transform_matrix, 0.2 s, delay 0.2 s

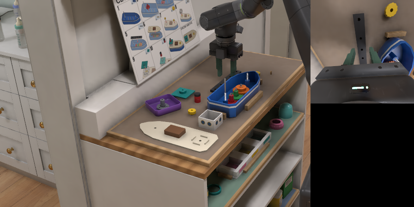R 535 -316 50, 0 0 -100, -99 14 0, 42. Base. Camera -49 1303 857, 43 -77 -47, -89 -44 -8
matrix: -0.145 -0.989 -0.003 0.535 -0.989 0.145 0.003 -0.316 -0.002 0.004 -1.000 0.050; gripper: 0.042
base: 0.000 0.000 0.000

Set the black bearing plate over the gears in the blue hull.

matrix: -0.145 -0.989 -0.003 0.537 -0.989 0.145 0.003 -0.317 -0.002 0.004 -1.000 0.039
